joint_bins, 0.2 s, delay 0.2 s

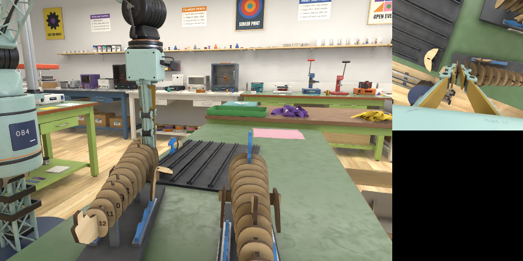R joints 14 48 91 0 41 -29, 859 -208 177, 0 0 -100, 26 -96 0, 13. Torso joints 150. Camera 1202 -857 363, -29 93 -22, 95 30 0

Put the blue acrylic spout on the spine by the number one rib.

127 123 128 128 132 129 19 128
